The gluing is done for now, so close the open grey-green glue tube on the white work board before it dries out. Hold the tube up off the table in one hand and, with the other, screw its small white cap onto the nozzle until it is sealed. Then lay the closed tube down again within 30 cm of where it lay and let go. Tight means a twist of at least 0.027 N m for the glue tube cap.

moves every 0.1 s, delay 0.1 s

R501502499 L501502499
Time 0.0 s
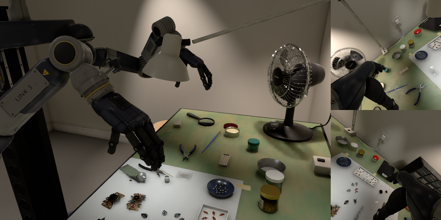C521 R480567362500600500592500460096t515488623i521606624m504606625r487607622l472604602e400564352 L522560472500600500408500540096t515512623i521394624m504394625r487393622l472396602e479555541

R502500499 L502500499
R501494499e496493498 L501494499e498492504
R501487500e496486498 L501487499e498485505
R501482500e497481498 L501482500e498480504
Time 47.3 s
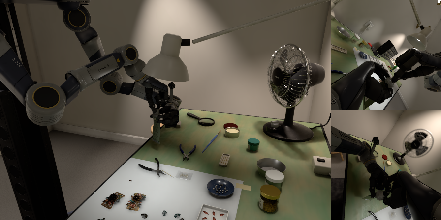C521 R488580469498600497590503544000t503536624i528556625m507544575r490542567l479540560e423551397 L488590469429495430430500571026t516475624i524434625m506435625r490457556l478458551e438568521

Rt508505499i496494498
Rt508504499
Rt508505499i496495498
Rt508505498
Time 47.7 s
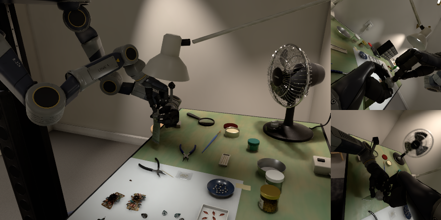C521 R488580469498600497590503544000t507536624i525555625m507544575r490542567l479540560e423551397 L488590469429495430430500571026t516475624i524434625m506435625r490457556l478458551e438568521

Rt508506498i495494497
Rt509507498i495493497
Rt509508498
Rt508509497i497492497
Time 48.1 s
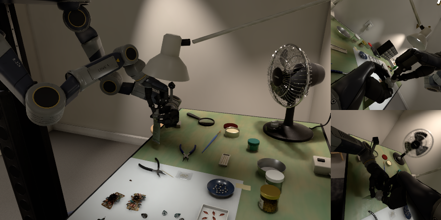C521 R488580469498600497590503544003t512533625i519558626m507544575r490542567l479540560e423551397 L488590469429495430430500571026t516475624i524434625m506435625r490457556l478458551e438568521

hold
Rt502498500i498502500
Rt501495500i499505500
Rt501495500i500505500
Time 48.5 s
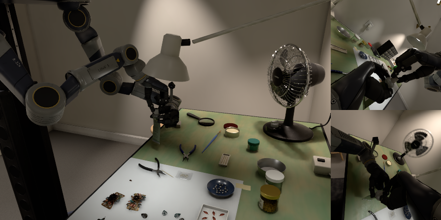C521 R488580469498600497590503544006t516532625i515560626m507544575r490542567l479540560e423551397 L488590469429495430430500571026t516475624i524434625m506435625r490457556l478458551e438568521

Rt497496500i503504500
Rt491500500i508500500
Rt487504500i512496500
Rt488507500i511494500
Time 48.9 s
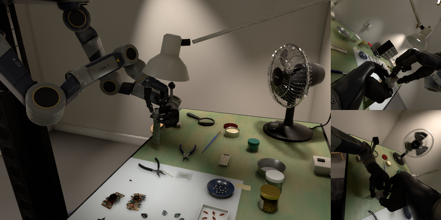C521 R488580469498600497590503544011t511528625i521564626m507544575r490542567l479540560e423551397 L488590469429495430430500571026t516475624i524434625m506435625r490457556l478458551e438568521

Rt495508499i505493499
Rt502509499i498491498
Rt507510498i494490497
Rt509506500
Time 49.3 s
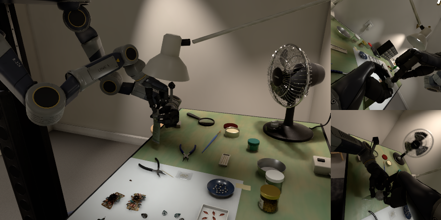C521 R488580469498600497590503544000t504537624i527554625m507544575r490542567l479540560e423551397 L488590469429495430430500571026t516475624i524434625m506435625r490457556l478458551e438568521

hold
Rt508505499i497495498 Lt500483496m500509496
Rt508505498i496495498
Rt508506498i495495498
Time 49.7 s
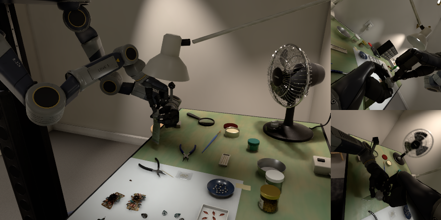C521 R488580469498600497590503544000t507536625i524555625m507544575r490542567l479540560e423551397 L488590469429495430430499571026t516475624i524434625m506435625r490457556l478458551e438568521

Rt509507497i495494497
Rt509508497i496493497
Rt508509497i497492497
hold
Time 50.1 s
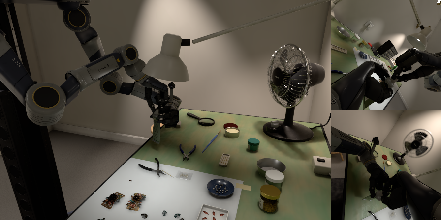C521 R488580469498600497590503544003t514533624i518558625m507544575r490542567l479540560e423551397 L488590469429495430430499571026t515475624i524434625m506435625r490457556l478458551e438568521

Rt502499500i498501500
Rt501496500i499504500
Rt501495500i499506500
R501502499t498496500i500504500
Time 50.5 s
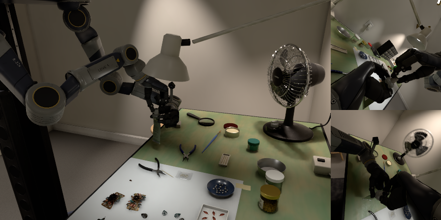C521 R488580469498600497590503544007t517530624i516561625m507544575r490542567l479540560e423551397 L488590469429495430430500571026t515475624i524434625m506435625r490457556l478458551e438568521

Rt493498500i506502500
Rt488503500i511497500
Rt487506500i512494500
Rt492507500i507493500
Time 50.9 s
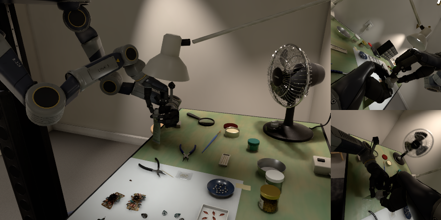C521 R488580469498600497590503544009t508529625i524563626m507544575r490542567l479540560e423551397 L488590469429495430430500571026t515475624i524434625m506435625r490457556l478458551e438568521

Rt500508499i501492499
Rt506510499i496490498
Rt508510498i494490497
Rt508505500i496494498
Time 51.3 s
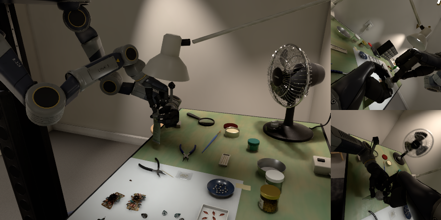C521 R488580469498600497590503544000t505537624i527554625m507544575r490542567l479540560e423551397 L488590469429495430430500571026t515475624i524434625m506435625r490457556l478458551e438568521

Ri496495498
Rt508505499
Rt508506498i496495497 Lt502484496i498507498
Rt508506497i495494497
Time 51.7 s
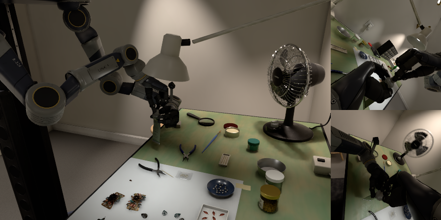C521 R488580469498600497590503544000t508535625i524556626m507544575r490542567l479540560e423551397 L488590469429495430430499571026t515475624i524434625m506435625r490457556l478458551e438568521

Rt509507497i495494497
Rt509508497i496493497
Ri497492497
hold
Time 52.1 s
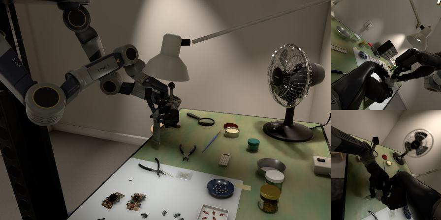C521 R488580469498600497590503544003t512533624i518558625m507544575r490542567l479540560e423551397 L488590469429495430430500571026t515475624i523434625m506435625r490457556l478458551e438568521

Rt504498500i498503500
Rt502495500i500505500 Li500507498
Rt500495500 Li500508498m500503499
Rt495497500i504502500 Lt502493499m500501501
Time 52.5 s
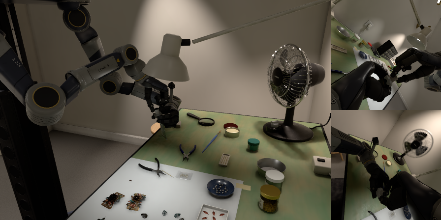C521 R488580469498600497590503544009t517530624i515563626m507544575r490542567l479540560e423551397 L488590469429495430430499571010t515466622i523437624m506444621r490457556l478458551e438568521

Rt489501500i509498500 Li499507499m500501501
Rt486505500i512494500 Lt502493499
Rt490507500i510492500 Lt503491498i499507499m500503500
Rt497508500i503491499
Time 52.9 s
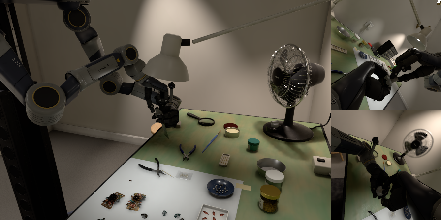C521 R488580469498600497590503544008t505531625i527563626m507544575r490542567l479540560e423551397 L488590469429495430430500571008t514465623i523440624m506445622r490457556l478458551e438568521

Rt504509499i496489497 Lt502491498i499509498m500503500
Rt508510498i494488496 Lm500503499
R501502498t508505499i494490497 Li499510497
Rt506502500 Lt501494498m500502499
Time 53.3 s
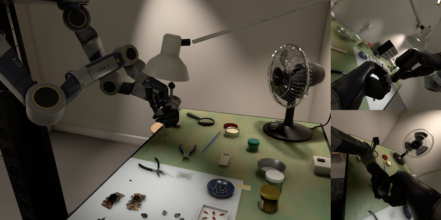C521 R488580469498600497590503544000t508542623i525551624m507544575r490542567l479540560e423551397 L488590469429495430430500571000t516459622i523445624m506448622r490457556l478458551e438568521

Ri498500500 Lt500493498m500502500
Rt503500500i498501500 Li500502500
Rt504500499i497501500 Lm500502500
Rt505500498i497500499 Lt501493497i499504499m500503499
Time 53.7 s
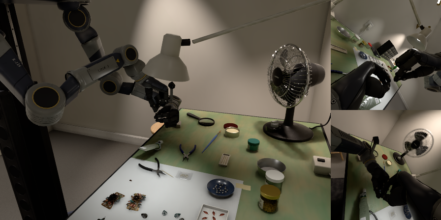C521 R488581468498600497590503544000t512542624i522550623m507544575r490542567l479540560e422551397 L488590469429495430430500571000t516456621i523447624m506449623r490457556l478458551e438568521

Rt506500498i497500499 Lm500504499
Rt506501499i497500500
Li499505499
Rt502492502i498509503
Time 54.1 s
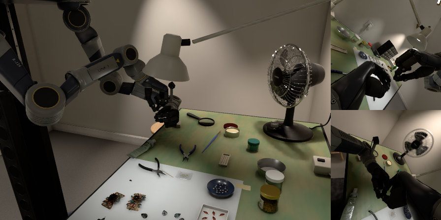C521 R488581469498600497590503544000t516540622i517552623m507544575r490542567l479540560e422551397 L488590469429495430430500571000t516456621i523447624m506450623r490457556l478458551e438568521

Rt500489502i498511502 Lt500492498
Rt500488501i499511501 Li499505498m500503499
Rt497493500i501506500
Rt492498500i507502500 Lt501491497i499506498m499505499
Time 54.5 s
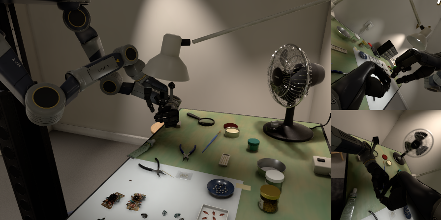C521 R488580469498600497590503544009t517529624i516563625m507544575r490542567l479540560e422551397 L488590469429495430430500571000t516456622i523448624m506450623r490457556l478458551e438568521

Rt487503500i511497500 Lm499505498
Rt487506500i512494500 Lt501490496
Rt493507500i506493500 Li499506498
Rt501509500i499492499
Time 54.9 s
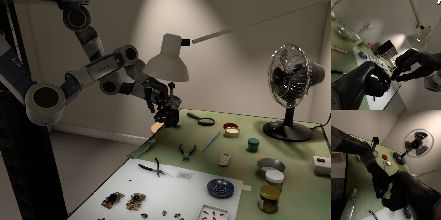C521 R488581469498600497590503544006t503531624i528560625m507544575r490542567l479540560e422551397 L488590469429495430430500571000t516456622i523448625m506451623r490457556l478458551e438568521

Rt507510499i495490497 Lm500504498
Rt508510499i495490497
Rt507504500i497495499
Rt505501500i498499500
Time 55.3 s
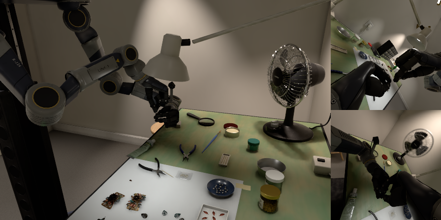C521 R488581469498600497590503544000t509543624i524549623m507544575r490542567l479540560e422551397 L488590469429495430430500571000t516456622i524448625m506451623r490457556l478458551e438568521

Ri498501500
Rt504499499i498501500
Rt505499498i497501499
Ri496501499
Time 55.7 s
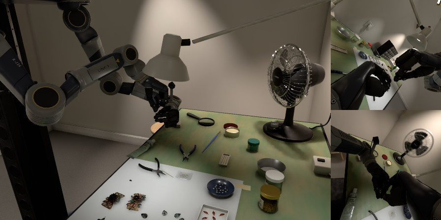C521 R488581469498600497590503544000t512542623i521550623m507544575r490542567l479540560e422551397 L488590469429495430430500571000t516456622i524448625m506451623r490457556l478458551e438568521

Rt506501499
hold
Rt505502499i499499500
Rt502490502i498510503
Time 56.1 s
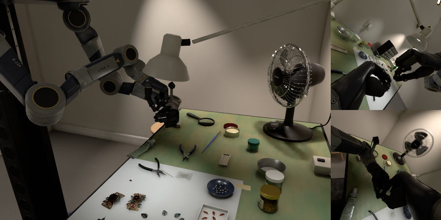C521 R488581469498600497590503544000t516540622i518552623m507544575r490542567l479540560e422551397 L488590469429495430430500571000t516456622i524448625m506451623r490457556l478458551e438568521

Rt501487502i497513503
Rt499489502i499511502
R501502499t493495500i504505500
Rt488501500i510499500
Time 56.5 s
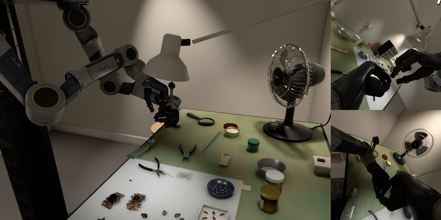C521 R488581469498600497590503544011t516528624i516564626m507544575r490542567l479540560e422551397 L488590469429495430430500571000t516456622i524448625m506451623r490457556l478458551e438568521

Rt486505500i512495500
Rt491507500i509493500
Rt498508500i502492499
Rt506510499i497491498
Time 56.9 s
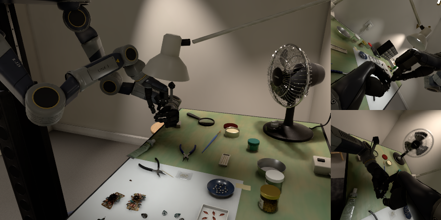C521 R488581469498600497590503544003t502533624i529558626m507544575r490542567l479540560e422551397 L488590469429495430430500571000t516456622i524448625m506451623r490457556l478458551e438568521

Rt508510498i494490497
Rt508505499i496494498
Rt505501500
Rt504499500i499501500
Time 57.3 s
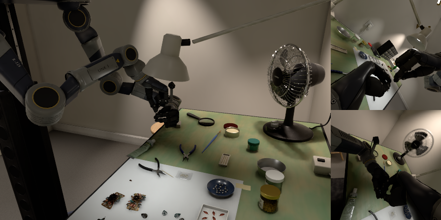C521 R488581469498600497590503544000t511543623i523549623m507544575r490542567l479540560e422551397 L488590469429495430430500571000t516456622i524448625m506451623r490457556l478458551e438568521

Rt504499500i498501500
Rt504500499i497501500
Rt504500499i496500500
Rt505501499i496500500
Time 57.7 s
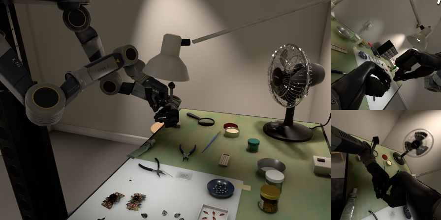C521 R488581469498600497590503544000t513541623i520550623m507544575r490542567l479540560e422551397 L488590469429495430430500571000t516456622i524448625m506451623r490457556l478458551e438568521

Rt506501499
hold
Rt503491502i498510502
Rt502488502i498512502
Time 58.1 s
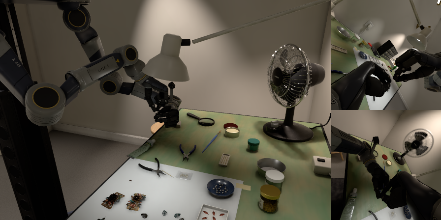C521 R488581469498600497590503544000t517539623i517553624m507544575r490542567l479540560e422551397 L488590469429495430430500571000t516456622i524448625m506451623r490457556l478458551e438568521

Ri498512501
Rt496494500i502506500
Rt490499500i508501500
Rt486504500i512496501
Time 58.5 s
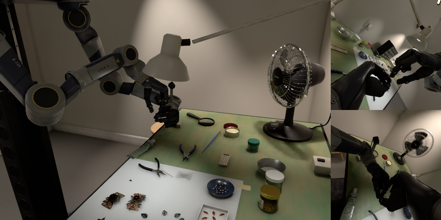C521 R488581469498600497590503544011t513528624i518564625m507544575r490542567l479540560e422551397 L488590469429495430430500571000t516456622i524448625m506451623r490457556l478458551e438568521

Rt488506500i511494500
Rt495508500i505493500
Rt503509499i498491498
Rt508510499i495489498
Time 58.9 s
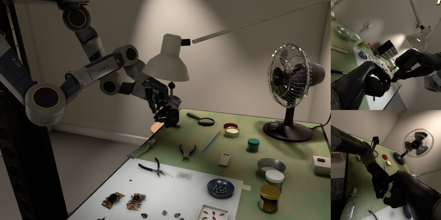C521 R488581469498600497590503544000t503536624i528556625m507544575r490542567l479540560e422551397 L488590469429495430430500571000t516456622i524448625m506451623r490457556l478458551e438568521

Rt509506500i495492498
Rt506503500i497496499
Rt504500499i498500499
Rt503500499i498501499
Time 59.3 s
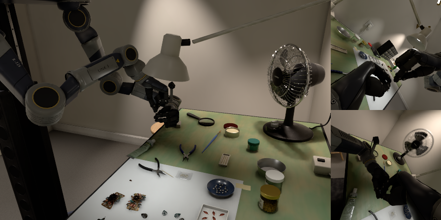C521 R488581469498600497590503544000t512542624i523549623m507544575r490542567l479540560e422551397 L488590469429495430430500571000t516456622i524448625m506451623r490457556l478458551e438568521

Rt504500498i498501499
Rt504500499i497501500
Rt505501499i497500500
Rt505501499i496500500
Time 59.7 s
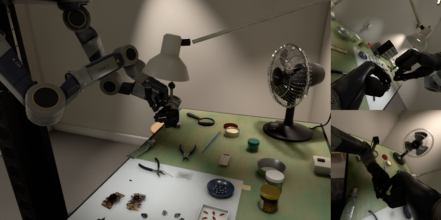C521 R488581469498600497590503544000t513541623i519551623m507544575r490542567l479540560e422551397 L488590469429495430430500571000t516456622i524448625m506451623r490457556l478458551e438568521

Rt506502499
Rt502492502i497509503
Rt502489502i498511502
Rt500488502i498511502
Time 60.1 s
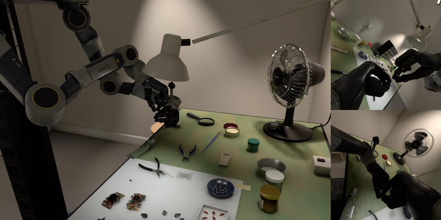C521 R488581469498600497590503544002t517535624i516558625m507544575r490542567l479540560e422551397 L488590469429495430430500571000t516456622i524448625m506451623r490457556l478458551e438568521

Rt498493500i500506500
Rt493497500i506502500
Rt488502500i511498500
Rt487506500i513495500
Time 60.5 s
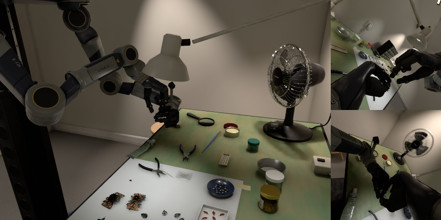C521 R488581469498600497590503544011t510528624i521563626m507544575r490542567l479540560e422551397 L488590469429495430430500571000t516456622i524448625m506451623r490457556l478458551e438568521

Rt492507500i508494500
Rt500509500i501492499
Rt506510499i495490498
Rt508510499i494489497
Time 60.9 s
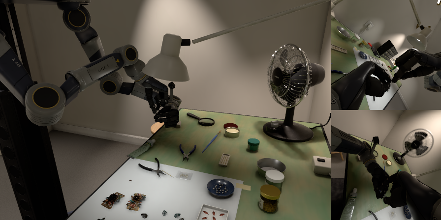C521 R488581469498600497590503544000t505538624i527554625m507544575r490542567l479540560e422551397 L488590469429495430430500571000t516456622i524448625m506451623r490457556l478458551e438568521

Rt507504499i496494498
Ri498499499
Rt503499500i498501500
Rt504499499i498502500
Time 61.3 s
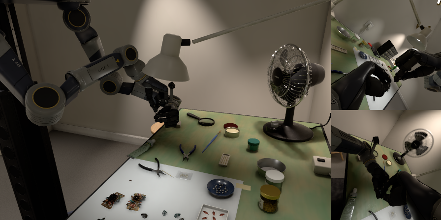C521 R488581469498600497590503544000t511542623i522549623m507544575r490542567l479540560e422551397 L488590469429495430430500571000t516456622i524448625m506451623r490457556l478458551e438568521

Rt504500499i497501500
Rt506500499i497501500
Ri497500500
Rt506501499
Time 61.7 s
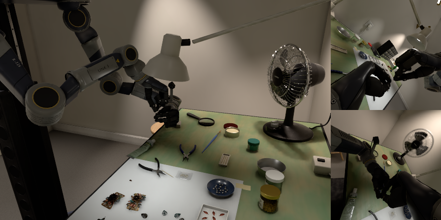C521 R488581469498600497590503544000t514540623i519551623m507544575r490542567l479540560e422551397 L488590469429495430430500571000t516456622i524448625m506451623r490457556l478458551e438568521

Rt505502499
Rt502491501i497510502
Rt502488502i498513502
Rt500489501i498512501
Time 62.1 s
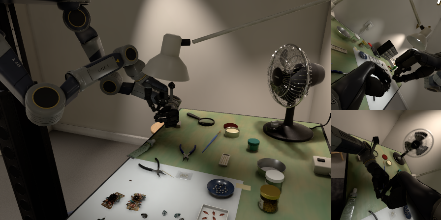C521 R488581469498600497590503544003t517533624i516559625m507544575r490542567l479540560e422551397 L488590469429495430430500571000t516456622i524448625m506451623r490457556l478458551e438568521

R501502499t495494500i503505500
Rt489500500i509500500
Rt486504500i512495500
Rt490507500i510494500
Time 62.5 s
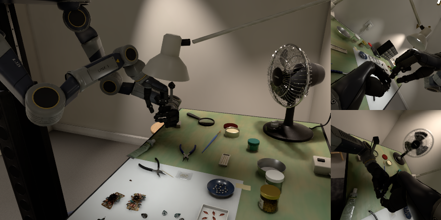C521 R488581469498600497590503544009t507529624i524563625m507544575r490542567l479540560e422551397 L488590469429495430430500571000t516456622i524448625m506451623r490457556l478458551e438568521

Rt497508500i504493500
Rt504509500i497491499
Rt507510499i494489497
Rt508506500i495493498
